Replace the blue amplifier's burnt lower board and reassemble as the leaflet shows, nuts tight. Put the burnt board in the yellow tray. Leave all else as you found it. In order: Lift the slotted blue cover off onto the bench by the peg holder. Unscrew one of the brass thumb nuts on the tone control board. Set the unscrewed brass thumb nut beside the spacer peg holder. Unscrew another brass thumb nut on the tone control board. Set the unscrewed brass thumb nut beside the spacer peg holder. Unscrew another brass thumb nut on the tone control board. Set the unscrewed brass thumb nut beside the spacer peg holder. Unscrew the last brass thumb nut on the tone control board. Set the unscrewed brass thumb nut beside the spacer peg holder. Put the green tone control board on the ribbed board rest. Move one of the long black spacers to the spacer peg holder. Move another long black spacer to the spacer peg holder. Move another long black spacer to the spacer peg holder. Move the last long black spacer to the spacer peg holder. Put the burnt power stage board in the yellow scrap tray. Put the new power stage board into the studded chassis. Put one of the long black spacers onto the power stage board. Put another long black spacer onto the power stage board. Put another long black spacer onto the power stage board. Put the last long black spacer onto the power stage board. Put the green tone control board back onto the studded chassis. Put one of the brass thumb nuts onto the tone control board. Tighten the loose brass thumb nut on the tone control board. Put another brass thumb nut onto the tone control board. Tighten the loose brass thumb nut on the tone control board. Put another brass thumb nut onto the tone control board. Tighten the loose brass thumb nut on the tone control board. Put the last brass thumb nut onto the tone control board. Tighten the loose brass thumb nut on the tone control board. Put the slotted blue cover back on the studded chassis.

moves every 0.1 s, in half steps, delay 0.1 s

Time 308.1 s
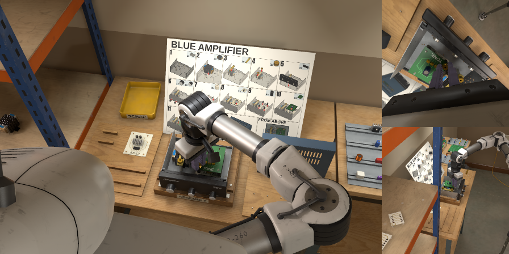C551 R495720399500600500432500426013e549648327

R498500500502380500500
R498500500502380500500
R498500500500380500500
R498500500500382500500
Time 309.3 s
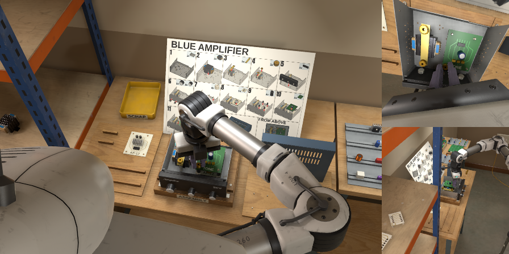C551 R495720399500600500597500525013e549655327

R500500500500496500500
hold
hold
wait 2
R500500500500550500500
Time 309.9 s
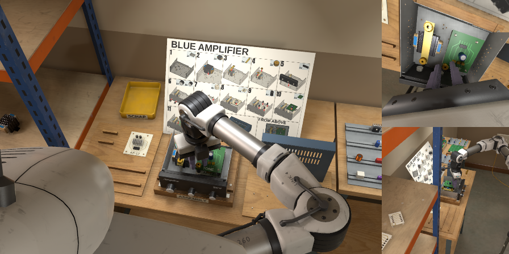C551 R495720399500600500595500532022e549655327

R500500500500600500500
R500500500500618500500
R500500500500620502500e500494498
R500500498500620502500
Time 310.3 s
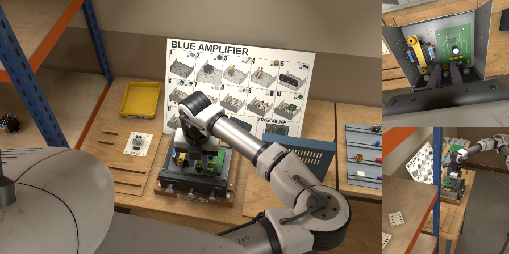C551 R495720399500600500596500474022e549654327

R500500498498618500500
R500500500498618500500
R500500502500620500500e500496500
R500500500500620500500
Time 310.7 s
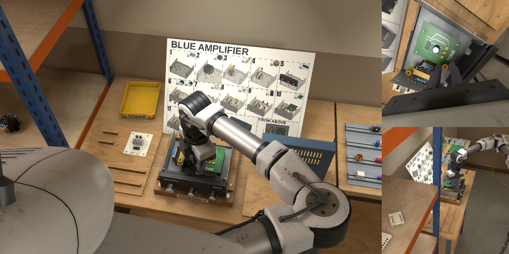C551 R495720399500600499540499408022e549651328

R500500500500620500500
R500500500500620500500
R500500500500618500500
R500500500500618500500
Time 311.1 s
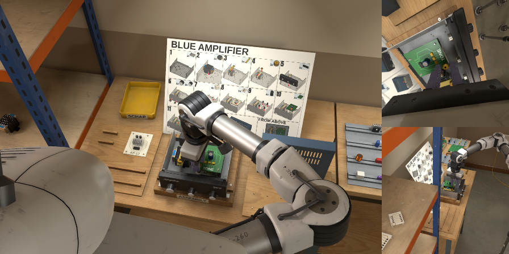C551 R495720399500600500452500412022e549649328

R500500500500620500500
R500500500500620500500
R498498500500618500500
R500498500500618500500e498490500
